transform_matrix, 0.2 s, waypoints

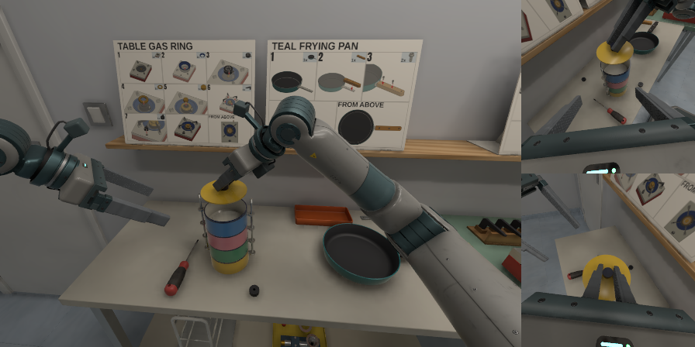R 613 147 280, 35 61 -71, 87 -50 0, 24. L 532 292 264, 47 -53 -71, -75 -67 0, 128. Base. Head 5 28. Camera 146 11 564, 88 8 -47, 9 -100 0
right matrix: 0.353 0.869 0.348 0.613 0.615 -0.495 0.614 0.147 0.705 -0.003 -0.709 0.280; gripper: 0.024
left matrix: 0.469 -0.746 0.473 0.532 -0.529 -0.666 -0.525 0.292 0.707 -0.004 -0.707 0.264; gripper: 0.128
base: 0.000 0.000 0.000
head: 0.088 0.490

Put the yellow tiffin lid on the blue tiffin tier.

right matrix: 0.353 0.869 0.347 0.612 0.614 -0.495 0.614 0.147 0.705 -0.004 -0.709 0.279; gripper: 0.015
